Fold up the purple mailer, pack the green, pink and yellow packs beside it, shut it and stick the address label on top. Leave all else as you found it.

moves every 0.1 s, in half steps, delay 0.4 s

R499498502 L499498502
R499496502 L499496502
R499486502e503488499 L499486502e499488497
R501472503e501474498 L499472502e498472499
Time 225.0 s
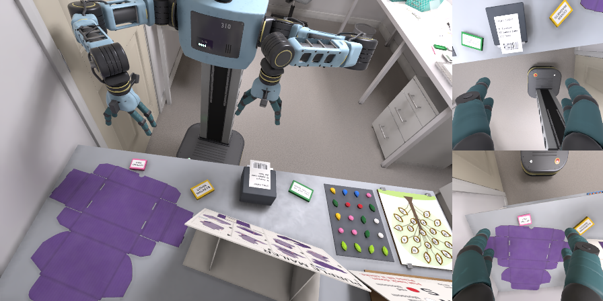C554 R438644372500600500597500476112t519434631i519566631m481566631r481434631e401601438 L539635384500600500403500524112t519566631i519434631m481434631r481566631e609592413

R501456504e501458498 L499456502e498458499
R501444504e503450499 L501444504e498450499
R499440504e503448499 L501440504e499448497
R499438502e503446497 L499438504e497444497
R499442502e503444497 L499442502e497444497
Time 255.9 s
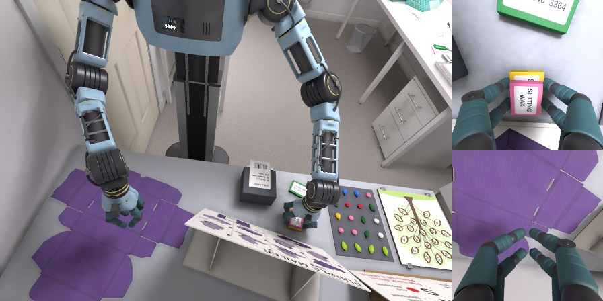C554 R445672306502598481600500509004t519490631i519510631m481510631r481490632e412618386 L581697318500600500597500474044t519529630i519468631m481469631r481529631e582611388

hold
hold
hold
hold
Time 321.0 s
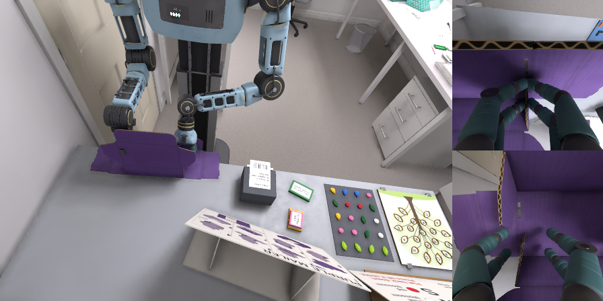C554 R430692371498600500600502497057t519464631i519537631m481536631r481464631e433638447 L478695371498587451600500497000t518504629i519495629m481493630r481506630e551634419

R498502499
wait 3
R497500501t500501500i500498500m500498500r500502500
R494500505501500498500t500505499i500493499m500493499r500507499
R494498506t500505500i500495500m500495500r500505500
R492498506i500494500m500494500r500506500
R492498506t500509499i500487498m500487498r500513498
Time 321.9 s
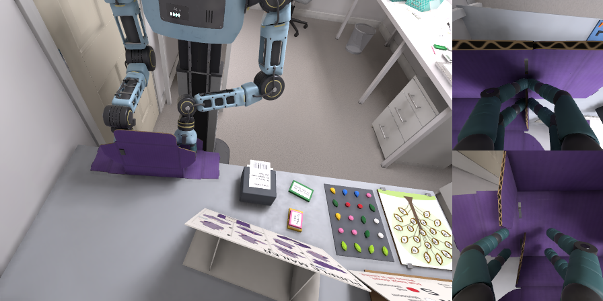C554 R430692371498600500600502497057t519464631i519537631m481536631r481464631e432638447 L478695371498587451600500497000t518504629i519495629m481493630r481506630e551634419

R492498506t500505500i500495500m500496500r500504500
R491498508t500502500i500498500m500498500r500502500
R491498508t500505499i500493499m500493499r500507499
R491498508t500502500i500498500m500497500r500503500
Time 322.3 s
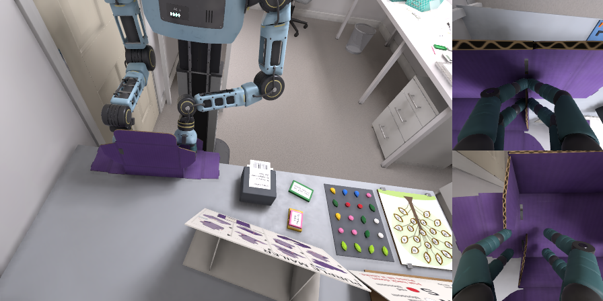C554 R429692371499600500600501497047t519468631i519532631m481531631r481469631e432638448 L478695371498587451600500497000t518504629i519495629m481493630r481506630e551634419

R492496506501500498500t500507499i500490498m500490498r500510498
R494498506t500500501i500501501m500500501r500500501
R494498506t500504499i500494499m500494499r500506499
R494500505t500501501i500502502m500502502r500498502
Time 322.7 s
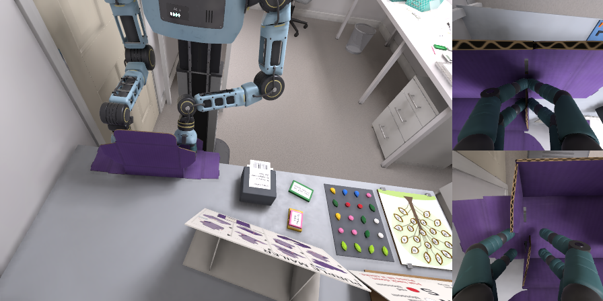C554 R428691373499600500600501497036t519473631i519525630m481525630r481475630e431638449 L478695371498587451600500497000t518504629i519495629m481493630r481506630e551634419

R495498503t500504499i500496499m500496499r500504499
Rt500500501i500502501m500503501r500497501
hold
Rr500497501
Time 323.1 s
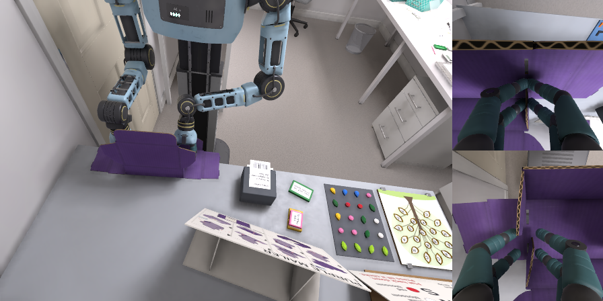C554 R427691374500600500600500497027t519477631i519520630m481520630r481481630e431638450 L478695371498587451600500497000t518504629i519495629m481493630r481506630e551634419

Rt500504500i500497501m500497501r500503501
Rt500505500
Rt500505500
Rt500505500i500495500m500495500r500505500
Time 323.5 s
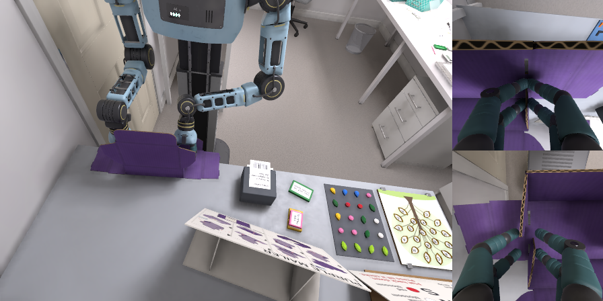C554 R426691374500600500600500497024t519479631i519519630m481519630r481481630e431638450 L478695371498587451600500497000t518504629i519495629m481493630r481506630e551634419

Rt500505500i500495500m500494500r500505500
Rt500505500i500495500r500505500
Rt500505500i500495500m500499500r500505500
Rt500505500i500495500r500505500
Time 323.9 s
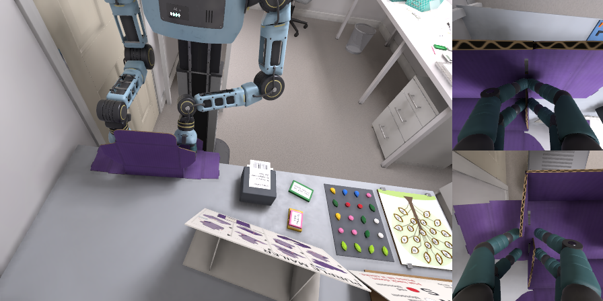C554 R426691374500600500600500497018t519483631i519517631m481518631r481483631e431638450 L478695371498587451600500497000t518504629i519495629m481493630r481506630e551634419

Rt500505500i500495500r500505500
Rt500505500i500495500r500505500
Rt500501500i500495500r500505500
Rt500505497i500492496m500491496r500507496
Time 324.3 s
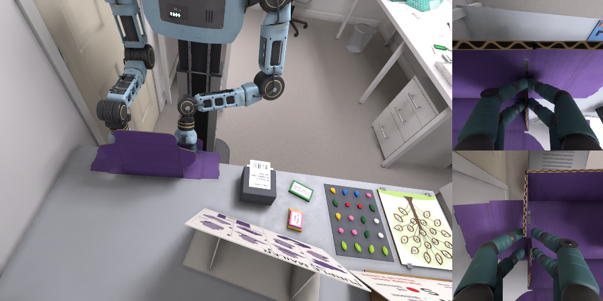C554 R426691374500600500600500497007t519489631i519512631m481514632r481488631e431638450 L478695371498587451600500497000t518504629i519495629m481493630r481506630e551634419

Rt500510494i500484491m500482492r500514492
Rt500515492i500478487m500477489r500519488
Ri500479488m500480491r500517490
hold
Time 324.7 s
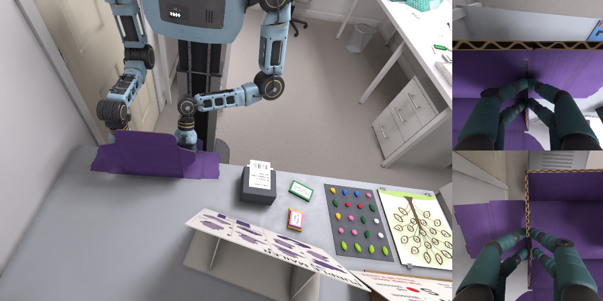C554 R426690374500600500600500497000t519493632i519509632m481514632r481494631e431638450 L478695371498587451600500497000t518504629i519495629m481493630r481506630e551634419

Rm500482491
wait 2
R503506499
R505510497
R509518499
R511526497
R513534498
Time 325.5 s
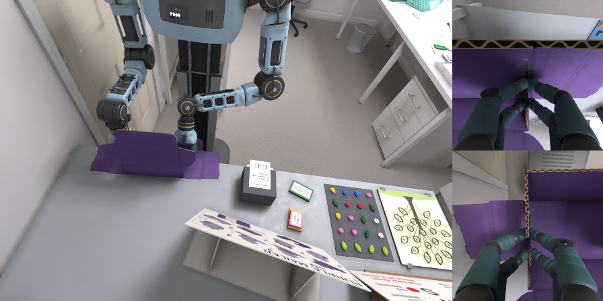C554 R426691374500600500600500497000t519494630i519507631m481510630r481497629e431638450 L478695371498587451600500497000t518504629i519495629m481493630r481506630e551634419

R513542498m500481491e511500497
R511546497
R510546501
R507542504
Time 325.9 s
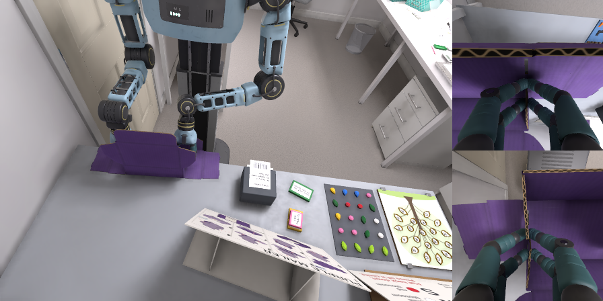C554 R427691374500600499600500497000t519494630i519507631m481509629r481496629e431638450 L478695372498587451600500497000t518504629i519495629m481493630r481506630e551634419

R507536504
hold
hold
R500526506
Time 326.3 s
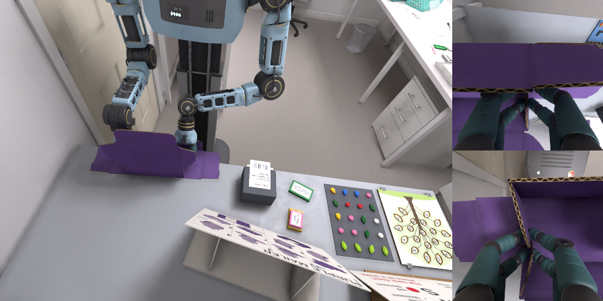C554 R429695373500600499600500497000t518494630i519507631m481509629r481495629e432638450 L478695372498587451600500497000t518504629i519495629m481493630r481506630e551634419

hold
hold
Rt501519489i500471481m500475485r500527483 L503510499t500489495i500515492m500517491r500483491
Rt501520488i500469479m500473483r500528481 L503504499t500501500i500501500m500501500r500501500
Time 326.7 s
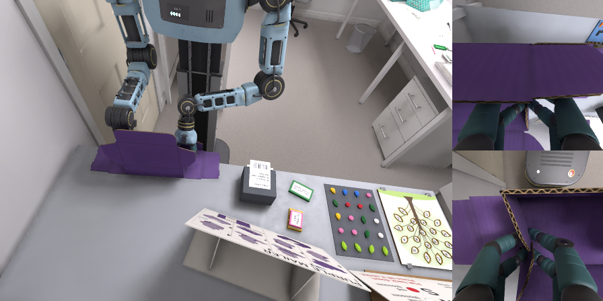C554 R430696373500600498600500497000t518494630i519507631m481508628r481495629e433638449 L478695372498587451600500497000t518504629i519495629m481493630r481506630e551634419

Rr500529481 L503498499t500502500i500498500m500498500r500502500
L503490499t500501500i500499500m500500499r500501500
L503478499504500499500t500502500i500498499m500498499r500502499
L501464498508500501500t500504500i500497500m500497499r500504500
L501448496513500500500t500516501i500483501m500483500r500518500
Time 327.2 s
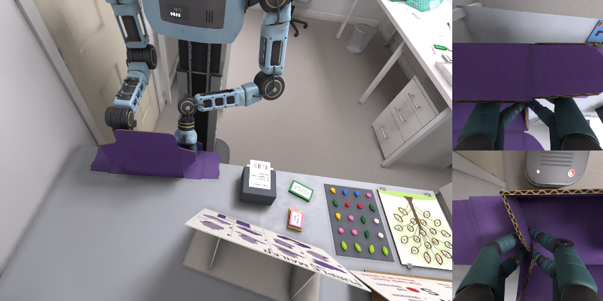C554 R430697373500600498600500497000t518494630i519507631m481508628r481495629e433638450 L478695372499587451600500497000t518505630i519493629m481492631r481507631e551634419

L503440497517500499500t500530501i500470502m500468499r500529501
L509442497517498499500t500528502i500469502m500470500r500531501
L520452498517498499500t500522500m500480500
L536468499515500499500
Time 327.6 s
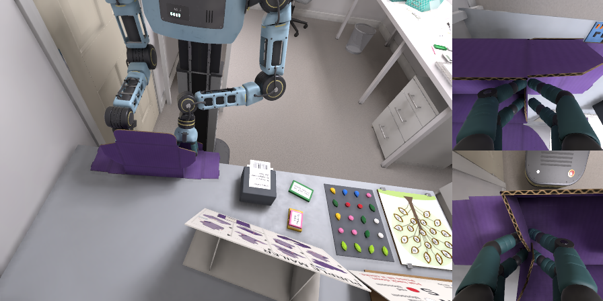C554 R430697373500600498600500497000t518494630i519507631m481508628r481495629e433638450 L479690372499589454600500497002t518509630i519490629m481488630r481510630e552634418

L552480500515500499500r500505499e544486493
L565486500515500499500
L573488500515500499500
L573496502515500499500
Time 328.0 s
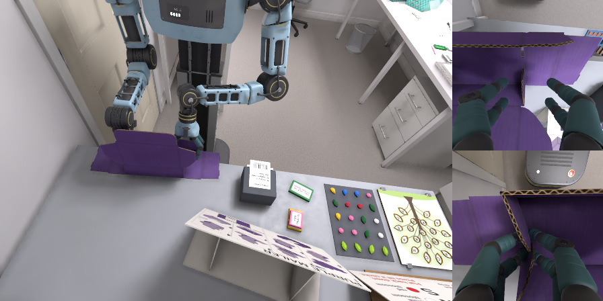C554 R430697373500600498600500497000t518494630i519507631m481508628r481495629e433638450 L481681372499593463600500498063t518539632i519460631m481458631r481540632e553633416

L565504506515500499500
L555522511513498498500i500499500
L547538517511500499500
L543552522511500499500
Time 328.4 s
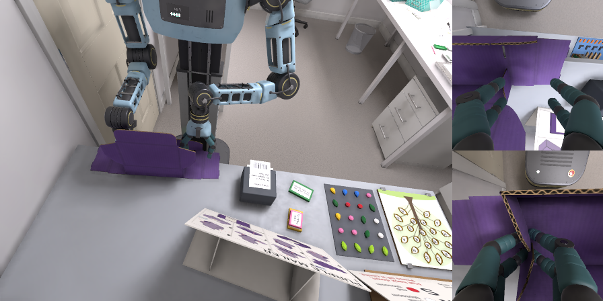C554 R430697373500600498600500497000t518494630i519507631m481508628r481495629e433638450 L492678372499596471600500497068t518542631i519458631m481457631r481542631e562630416

L542556526509500499500
L541546536509500499500
L538532546
L529518555
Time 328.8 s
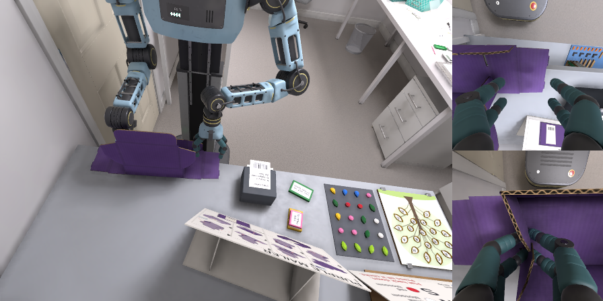C554 R430697373500600498600500497000t518494630i519507631m481508628r481495629e433638450 L502682375499598478600500497069t518542631i519457631m481457631r481543631e571628418

L516508562
L500504559
Ri500469478 L486502550
L470500535
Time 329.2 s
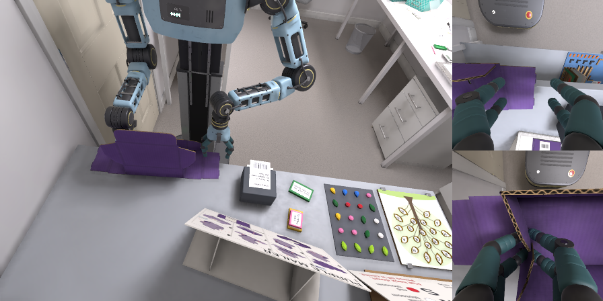C554 R430697373500600498600500497000t518494630i519507631m481508628r481495629e433638450 L509690381499598482600500497069t518542631i519457631m481457631r481543631e577626423

L459500518
L453498497
L454498479
L463494459496500501500m500491500
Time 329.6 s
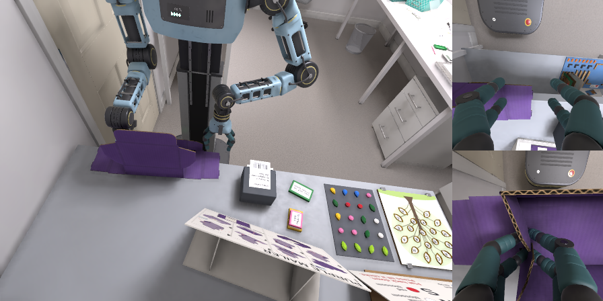C554 R430697373500600498600500497000t518494630i519507631m481508628r481495629e433638450 L510690391499598482600500497069t518542631i519457631m481457631r481543631e580625428

L470492444492500499500m500483501
L475486433484500499500m500492500
L474482429477500501500m500498500
L459480437472500502500m500501500
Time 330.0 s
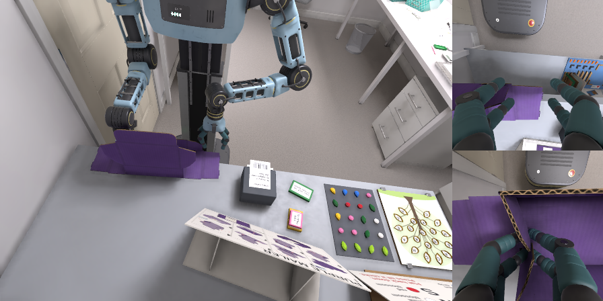C554 R430697373499600498600501497000t518494630i519507630m481508628r481495629e433638450 L503690391499598482600500498069t518542631i519457631m481468631r481543631e575628428

L447482448475500500500
L435488467
L433498481496500501500
L439514493511500499500i500498499
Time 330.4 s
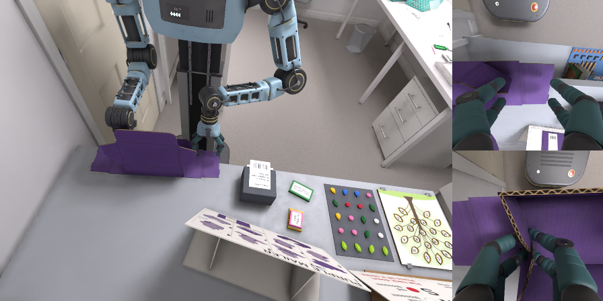C554 R430697373499600498600500497000t518494630i519507631m481508628r481495629e433638450 L499687380499596472600500498069t518542631i519458631m481456631r481543631e570630423

L449526501523500499500
L455534509533500496500
L457536516535500494500i500498500
L460536519536500493500
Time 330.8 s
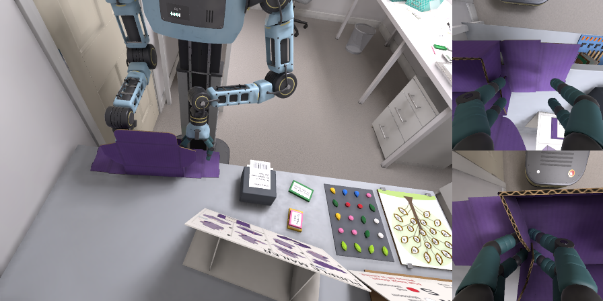C554 R430697373499600498600500497000t518494630i519507631m481508628r481495629e433638450 L488686374499594465600500498068t518542631i519458631m481456631r481543631e561632420

L467532519536500493500
L474524517531498495500
L483518514524498497500
L489510507
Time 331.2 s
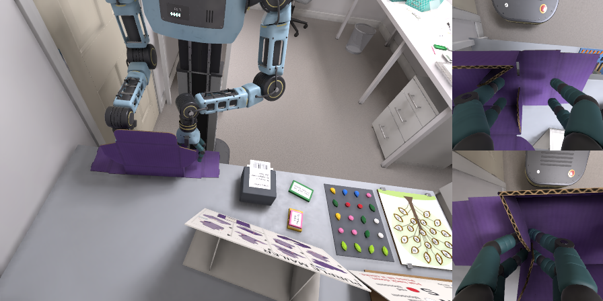C554 R430697373499600498600500497000t518494630i519507630m481508628r481495629e433638450 L481692376502598482600498498069t518542631i519457631m481456631r481543631e551634417

L495504503506500500500
hold
Li500501500
hold
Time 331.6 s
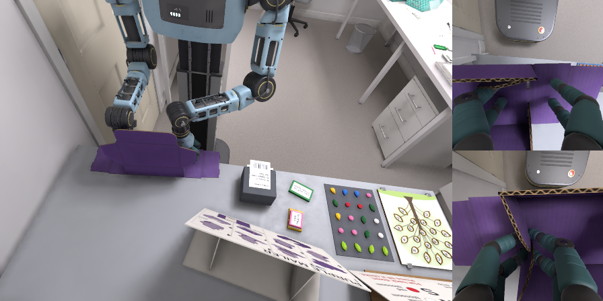C554 R430697373500600498600500497000t518494630i519507630m481508628r481495629e433638450 L477696379505600500600495498070t518542631i519456631m481456631r481543631e542633415

hold
L506494495493500502500
L511486491486500504500
L523476486475498507500
L531468483466498508500i500501501
L539462483462498507500
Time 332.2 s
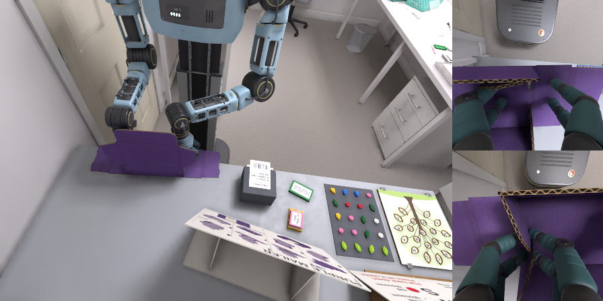C554 R430697373500600498600500497000t518494630i519507630m481508628r481495629e433638450 L477696379505600501600495498070t518542631i519457631m481456631r481543631e541633414

L543460484461500504500
L545466489462500501500
L547476498465500499500t500502500i500498500m500499500r500502500
R500522506500500500500 L555488513466496500500
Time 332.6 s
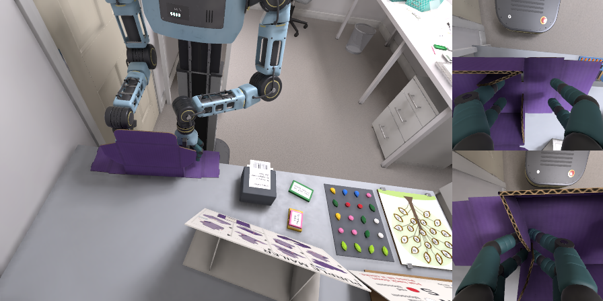C554 R430697373500600498600500497000t518494630i519507630m481508628r481495629e433638450 L481691377501599486600499499069t518542631i519457631m481456631r481543631e548634416

R499520508496500499500 L561498532466494500500t500503500i500496499m500498500r500503500
R501518509488500498500 L562508549465492499500m500498500
R501516511484500499500 L556516560463492497500t500503500m500497500r500503500
R501514511483500501500 L543522568463494497500m500498500
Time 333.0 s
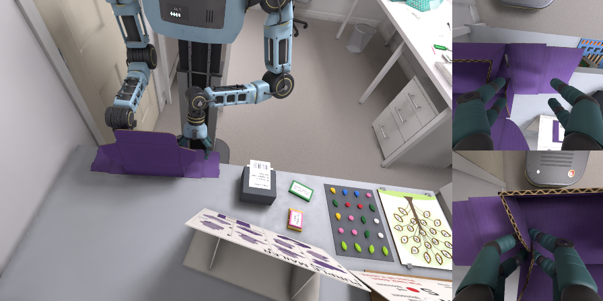C554 R430697373500600498600500497000t518494630i519507630m481508628r481495629e433638450 L489686375500594465600500500070t518543631i519457632m481456631r481543631e559633420

R499514508487500500500 L534526572461496498500i500498500m500498500r500502500
R499514508 L525526573459498497500
L521528572459498497500t501501500m500498500r500502500
L517528564461498498500r500501500
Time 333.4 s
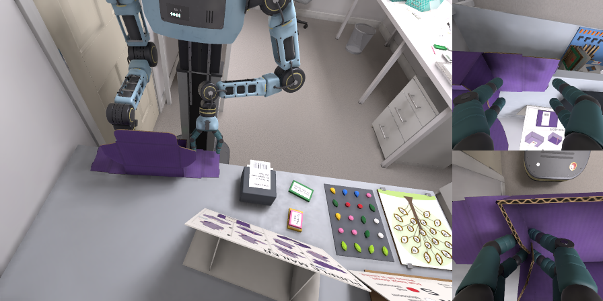C554 R430697373500599490600500496000t518494630i519507630m481508628r481495629e433638454 L499687383502584446600500504076t518546631i519454631m481454631r481546631e570631428

L517530554465498499500
L514536534467500498500
L513546519467500498500e472514510
L512554508465500497500
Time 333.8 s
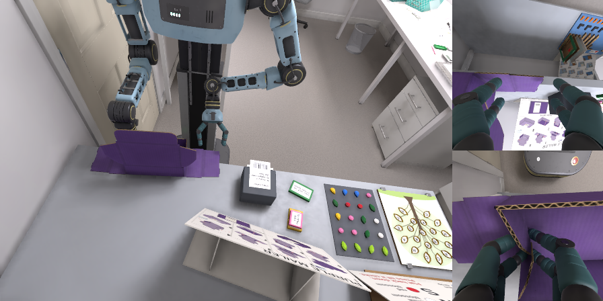C554 R430696373500599486600500496000t518494629i519507630m481508628r481495629e433638457 L504691394504569428600500506079t518547631i519453631m481453631r481547631e574630438

L511558504463500497500
L512556502463500497500
L512554502465500497500
L510550501469502499500
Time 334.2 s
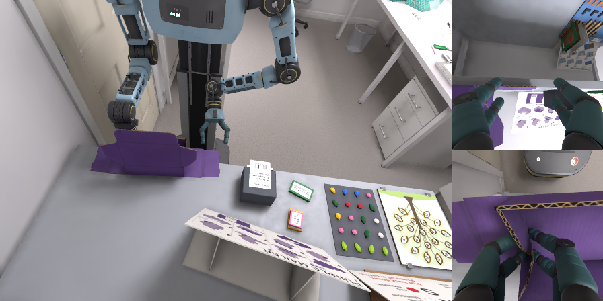C554 R430696373500599486600500496000t518494629i519507630m481508628r481495629e433638457 L507698400505553416600500507079t519548631i519452631m481452631r481548631e571632443

L509544499473502498500
L506534487480500498500
L505524477484500499500
L502514461490500499500
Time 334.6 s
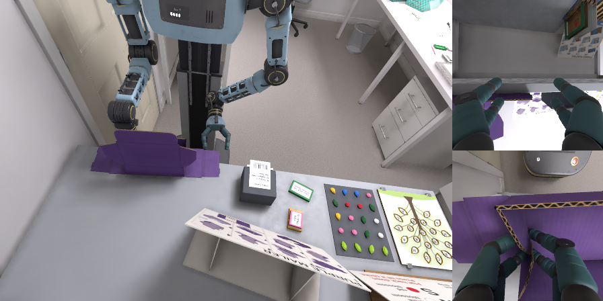C554 R430696373500599487600500496000t518494629i519507630m481508628r481495629e433638457 L509707400506533406600500507079t519548631i519452631m481452631r481548631e561635444

L501506450494500500500
L500502448496498499500
L499496456
L503486471498500499500
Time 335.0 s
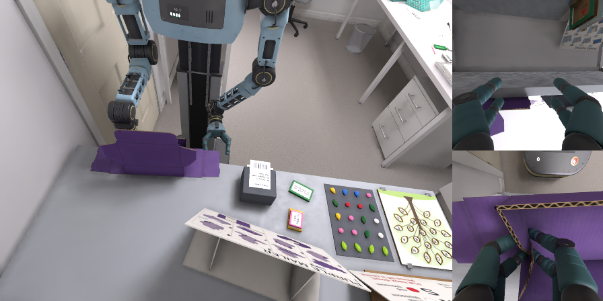C554 R430696373500599487600500496000t518494629i519507630m481508628r481495629e433638457 L510712397506520402600500506079t519548631i519452631m481452631r481548631e550638444

L504472487500504500500
L504454493500506500500
L499438496500510500500
L492430493500516500500
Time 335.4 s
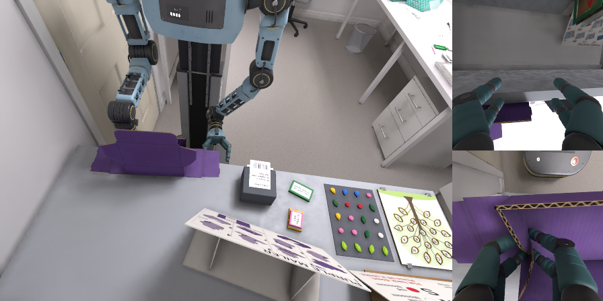C554 R430697373500599487600500496000t518494629i519507630m481508628r481495629e433638457 L510712389506517402600500507079t519548631i519452631m481452631r481548631e547638441

L480428491499520502500
L468434488504524508500e564476472
L458444487511526512500
L453460489521524513500
